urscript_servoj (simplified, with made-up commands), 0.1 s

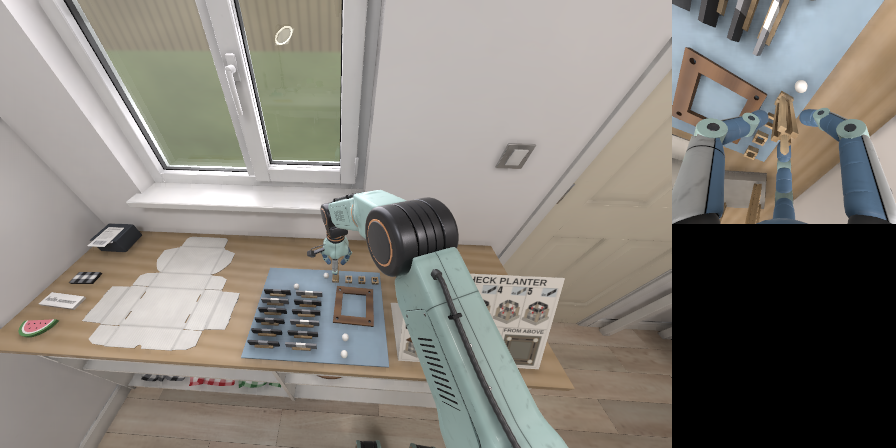R joints -23 50 72 -4 50 25, 554 247 110, 0 0 -100, 100 2 0, 42, tips 0 -29 146, 25 15 147, -25 15 147. Torso joints 284. Base. Camera 54 215 790, 73 5 -69, 6 -100 0
servoj([-0.4068, 0.8808, 1.2617, -0.0674, 0.8780, 0.4305])
rq_move(180)
set_thumb([0.000, -0.029, 0.146])
set_index([0.025, 0.015, 0.147])
set_middle([-0.025, 0.015, 0.147])
set_torso([0.284])
set_base([0.000, 0.000, 0.0000])

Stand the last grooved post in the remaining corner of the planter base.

servoj([-0.4069, 0.8809, 1.2615, -0.0675, 0.8781, 0.4394])
rq_move(179)
set_index([0.026, 0.014, 0.147])
set_base([0.000, 0.000, -0.0001])
